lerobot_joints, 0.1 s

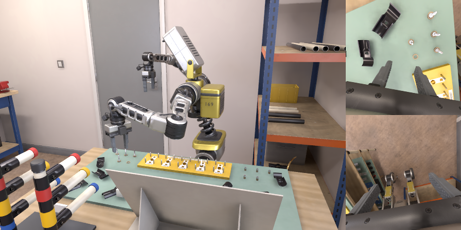R joints 122 35 -94 103 -61 98 -111, 385 -118 262, 0 0 -100, 0 -100 0, 110. L joints 118 110 -106 117 87 -104 -21, 259 486 104, 0 0 -100, -50 -87 0, 50. Torso joints 403. Base. Camera -342 1401 582, 33 -90 -29, -94 -34 -2
{"right_j1.pos": 121.8, "right_j2.pos": 35.0, "right_j3.pos": -94.1, "right_j4.pos": 102.9, "right_j5.pos": -61.4, "right_j6.pos": 98.0, "right_j7.pos": -111.0, "right_grip.pos": 100, "left_j1.pos": 118.3, "left_j2.pos": 109.6, "left_j3.pos": -105.7, "left_j4.pos": 117.4, "left_j5.pos": 86.8, "left_j6.pos": -104.1, "left_j7.pos": -21.0, "left_grip.pos": 46, "t1.pos": 403.2, "forward.pos": 0.0, "left.pos": 0.0, "turn_left.pos": 0.0}

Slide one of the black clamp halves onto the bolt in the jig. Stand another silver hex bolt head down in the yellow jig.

{"right_j1.pos": 121.7, "right_j2.pos": 34.9, "right_j3.pos": -94.2, "right_j4.pos": 102.5, "right_j5.pos": -61.5, "right_j6.pos": 98.0, "right_j7.pos": -111.3, "right_grip.pos": 100, "left_j1.pos": 118.3, "left_j2.pos": 109.3, "left_j3.pos": -105.9, "left_j4.pos": 117.2, "left_j5.pos": 86.9, "left_j6.pos": -104.0, "left_j7.pos": -20.9, "left_grip.pos": 46, "t1.pos": 403.2, "forward.pos": -10.5, "left.pos": 0.0, "turn_left.pos": -0.1}
